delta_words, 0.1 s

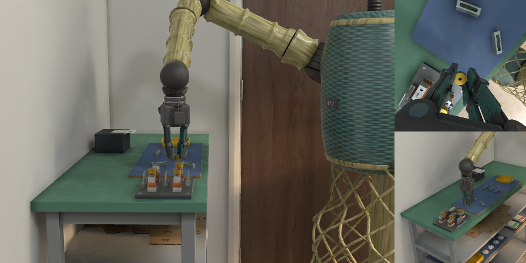R -66 316 1583, 0 100 0, 96 0 29, 21. Camera 394, 0 16 99, 100 0 0

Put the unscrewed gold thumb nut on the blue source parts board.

R right 9 down 17 away 15 cw 22 close 3
